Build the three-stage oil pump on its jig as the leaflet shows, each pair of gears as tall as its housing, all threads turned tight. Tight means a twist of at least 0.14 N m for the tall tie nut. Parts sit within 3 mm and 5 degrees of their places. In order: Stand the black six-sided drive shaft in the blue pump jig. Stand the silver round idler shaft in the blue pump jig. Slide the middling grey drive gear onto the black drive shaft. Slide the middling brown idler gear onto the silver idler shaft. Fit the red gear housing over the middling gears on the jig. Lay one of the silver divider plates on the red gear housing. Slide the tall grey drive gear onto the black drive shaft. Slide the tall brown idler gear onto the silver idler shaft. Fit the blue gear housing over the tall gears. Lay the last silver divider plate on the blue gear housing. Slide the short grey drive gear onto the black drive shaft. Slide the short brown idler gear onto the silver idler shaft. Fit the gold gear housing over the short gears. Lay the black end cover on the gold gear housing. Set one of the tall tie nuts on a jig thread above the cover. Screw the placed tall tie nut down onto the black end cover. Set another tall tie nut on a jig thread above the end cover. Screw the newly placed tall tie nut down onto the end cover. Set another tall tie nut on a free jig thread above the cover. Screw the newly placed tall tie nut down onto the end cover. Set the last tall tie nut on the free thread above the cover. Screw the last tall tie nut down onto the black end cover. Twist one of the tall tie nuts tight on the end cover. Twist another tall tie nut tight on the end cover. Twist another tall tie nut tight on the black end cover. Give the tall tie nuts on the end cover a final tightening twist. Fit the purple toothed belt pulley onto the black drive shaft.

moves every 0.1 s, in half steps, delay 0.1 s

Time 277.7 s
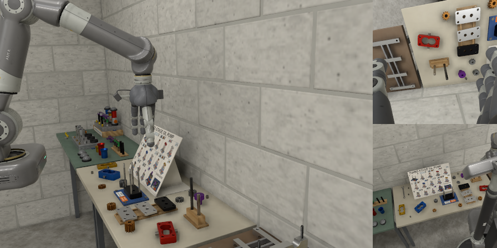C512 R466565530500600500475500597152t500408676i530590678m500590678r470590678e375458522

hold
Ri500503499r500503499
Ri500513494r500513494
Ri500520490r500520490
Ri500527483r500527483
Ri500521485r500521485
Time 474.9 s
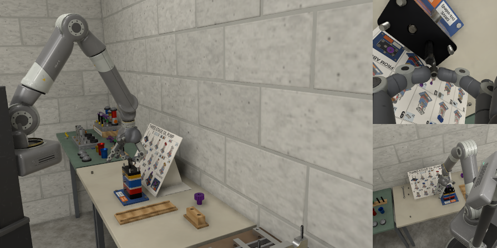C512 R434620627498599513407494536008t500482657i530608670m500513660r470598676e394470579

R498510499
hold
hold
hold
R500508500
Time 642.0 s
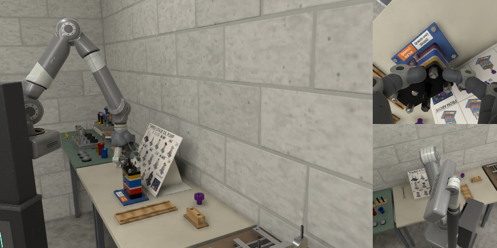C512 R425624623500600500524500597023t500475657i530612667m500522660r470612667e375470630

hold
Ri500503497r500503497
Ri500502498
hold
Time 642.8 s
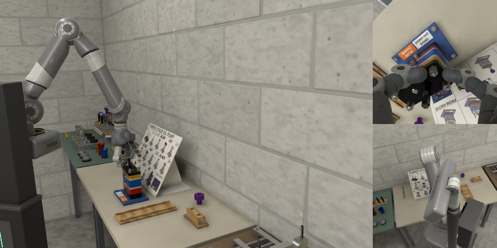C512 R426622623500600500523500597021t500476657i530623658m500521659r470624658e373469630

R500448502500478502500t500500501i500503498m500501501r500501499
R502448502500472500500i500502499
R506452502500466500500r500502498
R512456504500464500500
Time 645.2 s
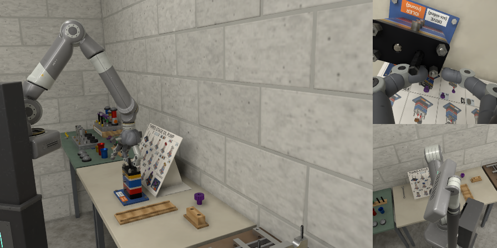C512 R434624627500600500434500575020t500477658i530624657m500520660r470622659e381472626

Rt500505500
Rt500501500m500495500r500503497
Rt500498499m500495500
Rm500495500
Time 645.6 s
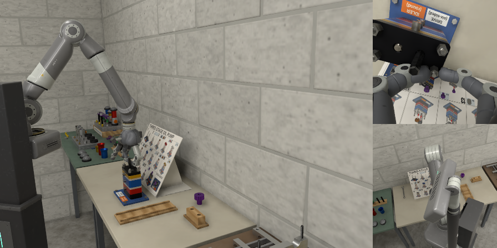C512 R434624627500600500434500575012t500481658i530624657m500516660r470621660e381472626

Rt500502499m500498499
Rt500508496i500495504m500491494r500501499
Rt500513493i500493506m500484489r500497502
Rt500514493i500492506m500481488r500494505
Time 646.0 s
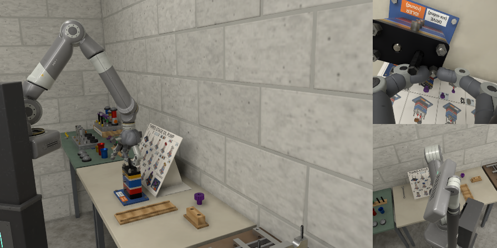C512 R434624627500600500434500575009t500480657i530623658m500513660r470621661e381472626

Rt500514493i500492506m500480488r500493505
R500498502500510500500t500513494i500492506r500495503
R498498502500522500500i500492505r500496503
R498500504500528498500i500492505m500479487r500493504
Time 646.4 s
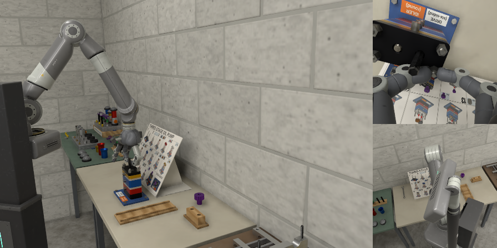C512 R434625627500600500436500577007t500483657i530613666m500513659r470611668e381472626

R498500504500528500500i500492505
R498500502500518500500i500492505r500496502
Ri500492505r500495503
Ri500493503r500494503
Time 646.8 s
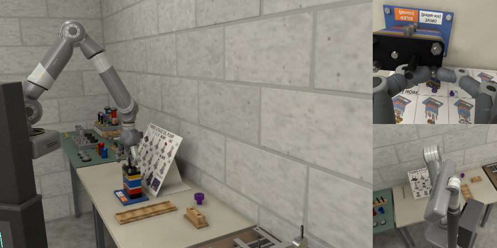C512 R434624627500600500451500587007t500483657i530603672m500512659r470604672e380472628

hold
Rt500511494i500499500m500482489r500498501
Rt500505498i500502500m500492496r500502499
Rt500499500i500503499m500500501r500503499
Rt500498500m500502500
Rt500497500m500503500
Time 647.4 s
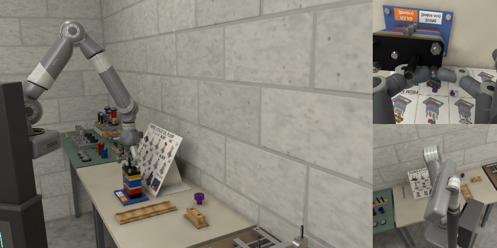C512 R434624627500600500452500588009t500481658i530599675m500513660r470601674e380472628

Rt500497499m500504499
Rt500494501i500510494m500507500r500509494
Rt500494501i500516490r500516489
Rt500497500i500516490r500517488
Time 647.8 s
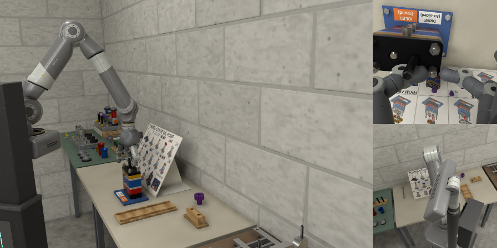C512 R434625627500600500452500588019t500476658i530604672m500519660r470606671e380472628

Rt500501500i500514490r500513490
Ri500510492r500508493
Ri500507494r500505496
hold
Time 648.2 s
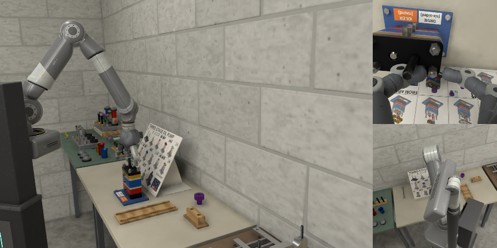C512 R434625627500600500452500588022t500476658i530621660m500521660r470622659e380472628

Ri500502498r500501499
hold
Rt500501500i500501499m500499500r500500499
R500500500500490500500r500504496
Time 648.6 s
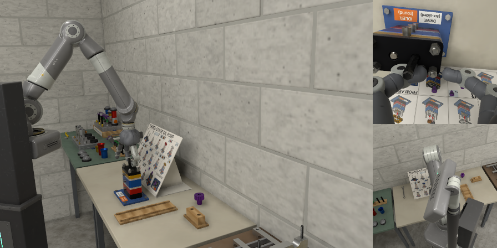C512 R434625627500600500452500588022t500476658i530624657m500521660r470621660e380472628

R500500500500476500500r500505496
R500500500500468500500
R500498498500466500500
R500500500500466500500r500501499
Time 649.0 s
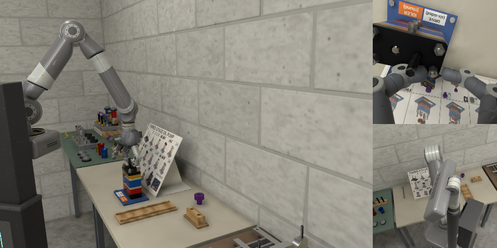C512 R434625627500600500439500579020t500477658i530625657m500520660r470624658e381472626

R500500500500466500500
R500500500500466500500
R500500498500466500500
R500500498500466500500
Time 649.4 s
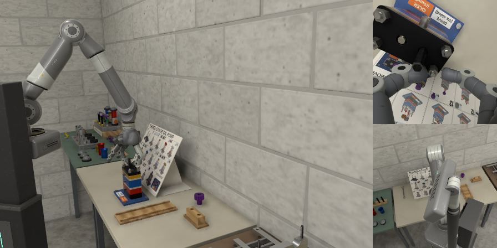C512 R434624627500600500420500560020t500477658i530625657m500520660r470625657e381472623

R500500500500468500500
R500500500500468500500e508498474
R500500500500468500500
R502498498500480500500e504500480
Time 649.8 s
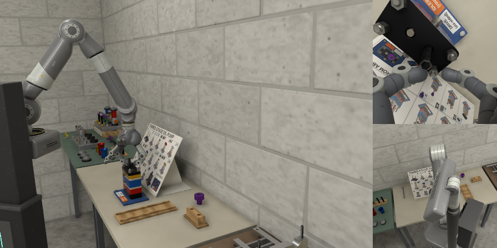C512 R434625627500600500406500534020t500477658i530625657m500520660r470625657e382471619

hold
hold
Rt500503500m500498500
Rt500505500m500495500
Rt500505500
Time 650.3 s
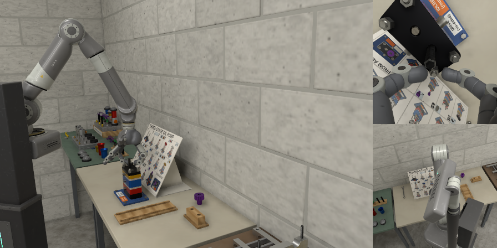C512 R434624627500600500404500528020t500477658i530625657m500520660r470625657e383471616

Rt500504500m500495500
Rt500499500m500495500
Rt500500499m500497499r500499501
Rt500506496i500495504m500490494r500496504
Rt500512493i500493506m500483489r500493506
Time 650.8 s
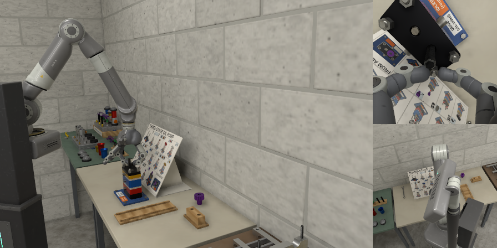C512 R434624627500600500404500528011t500480658i530624657m500515660r470625657e383471616

Rt500513492i500492506m500480487r500491507
R498500500500512500500t500514493i500492506m500480488r500491507e502500494
R496500500500528500500i500492506r500494504
R496500500500536500500i500492505m500480488r500497502
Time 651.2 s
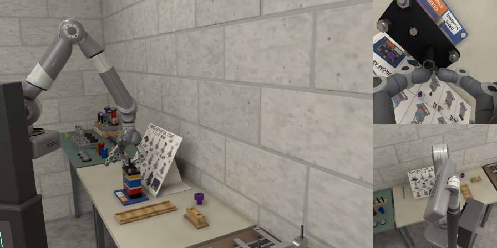C512 R434625627500600500406500535008t500482657i530615665m500513659r470610669e383471616

R496500502500536500500i500492505
R496500502500536500500i500492505r500502499
R496500500500536500500i500492505
R496500500500524500500i500492505
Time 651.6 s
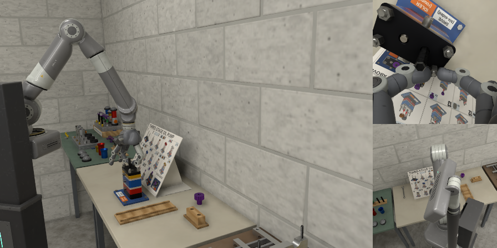C512 R434624627500600500419500559008t500482657i530605671m500513659r470606671e383471618

R496500502500510500500i500491504
hold
hold
R500500500
hold
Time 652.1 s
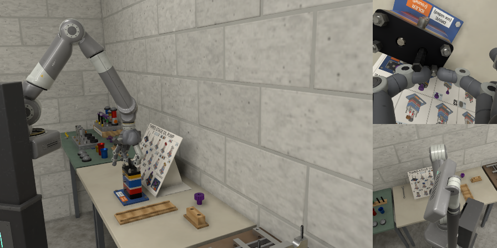C512 R434624627500600500424500565008t500482657i530595676m500514659r470608670e382471619

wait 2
Rt500509495m500485492
Rt500503499m500495498
Rt500499500m500501500
Rt500498500m500502500
R498500500t500497500m500503500
Rt500496500i500502499m500505500r500501499
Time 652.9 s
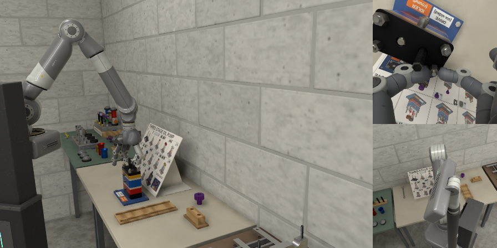C512 R434624627500600500424500565012t500481658i530595676m500515660r470608670e382471619

Rt500495500i500514493m500506500r500508494
Rt500495500i500517491m500504500r500509493
Rt500499500i500520488r500511492
Ri500517488r500510492
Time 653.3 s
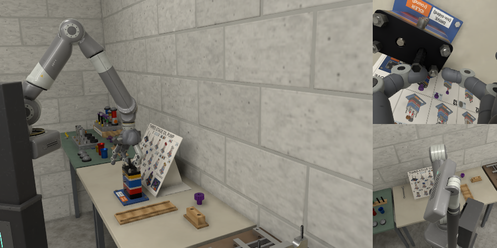C512 R434624627500600500424500565022t500476658i530606670m500521660r470614666e382471619

Ri500512491
Ri500507494r500504496
Rr500502498
Rr500502498
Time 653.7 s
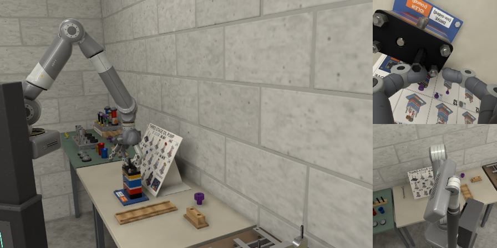C512 R434624627500600500424500565022t500476658i530623659m500521660r470623658e382471619

Rr500504496
R500500500500496500500m500499500r500503497
R498502500500488500500t500501500r500504496
R498502500500478500500
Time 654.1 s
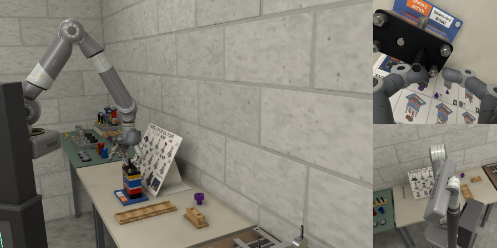C512 R434624627500600500423500564022t500476658i530624657m500521660r470622660e382471619

R498500500500474500500
R500500500500474500500r500503497
R500500498500472500500
R502500498500472500500
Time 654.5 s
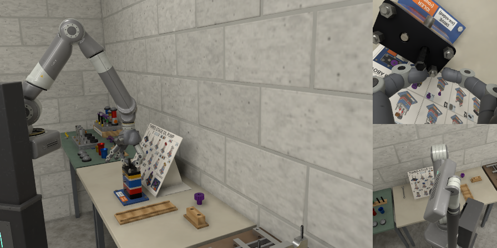C512 R434625627500600500413500549020t500477658i530624657m500520660r470621660e383471617

R500500500500474500500
R500500500500476500500r500503497
R500500500500486500500
hold
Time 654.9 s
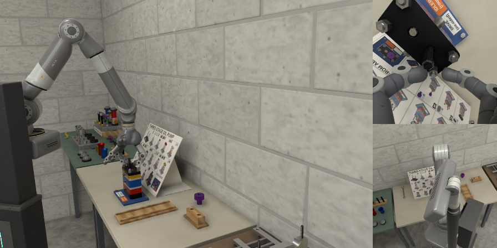C512 R434625627500600500404500529020t500477658i530624657m500520660r470620661e383471615

Rr500503497
Rt500505500m500495500r500506495
hold
Rm500495500
Rt500499500m500495500
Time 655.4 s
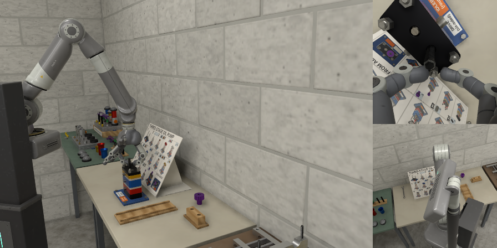C512 R434625627500600500404500528014t500480658i530624657m500517660r470622660e383471615

Rm500495500
Rt500500499m500499500
Rt500506497i500497503m500492495r500499501
Rt500511494i500493506m500485490r500495504
R500498500500502500500t500514493i500493506m500480487r500491507
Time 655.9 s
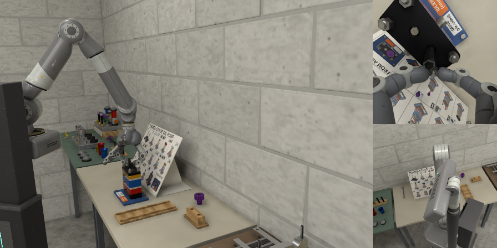C512 R434625627500600500404500528010t500480657i530624658m500513660r470624658e383471615

R500498500500516500500i500492506r500492506
R498498502500528500500t500513493i500492506m500480487r500492506
R498498502500532500500t500513493i500492506r500492505
R498498502500532500500i500492505m500479487r500492505
